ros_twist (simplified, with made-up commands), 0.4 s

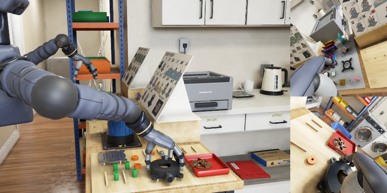R 445 -435 36, 0 0 -100, 92 -40 0, 89, tips 14 4 125, 22 109 123, 3 106 126, -14 103 122, -21 39 59. L 471 305 240, 0 0 -100, -100 0 0, 96, tips 15 12 123, 21 -106 124, 4 -106 125, -13 -107 122, -28 -104 102. Base. Camera -62 -1149 446, 52 83 -20, 85 -53 -1

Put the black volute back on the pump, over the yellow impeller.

right_twist: {linear: {x: 0.000, y: 0.002, z: 0.054}, angular: {x: 0.00, y: 0.00, z: 0.00}}
right_gripper: {position: 0.074}
right_thumb: {thumb_x: 0.000, thumb_y: 0.000, thumb_z: 0.000}
right_index: {index_x: 0.000, index_y: 0.000, index_z: 0.000}
right_middle: {middle_x: 0.000, middle_y: 0.000, middle_z: 0.000}
right_ring: {ring_x: 0.000, ring_y: 0.000, ring_z: 0.000}
right_little: {little_x: 0.000, little_y: 0.000, little_z: 0.000}
left_twist: {linear: {x: 0.000, y: 0.000, z: 0.000}, angular: {x: 0.00, y: 0.00, z: 0.00}}
left_gripper: {position: 0.096}
left_thumb: {thumb_x: 0.000, thumb_y: 0.000, thumb_z: 0.000}
left_index: {index_x: 0.000, index_y: 0.000, index_z: 0.000}
left_middle: {middle_x: 0.000, middle_y: 0.000, middle_z: 0.000}
left_ring: {ring_x: 0.000, ring_y: 0.000, ring_z: 0.000}
left_little: {little_x: 0.000, little_y: 0.000, little_z: 0.000}
cmd_vel: {linear: {x: 0.000, y: 0.000}, angular: {z: 0.000}}
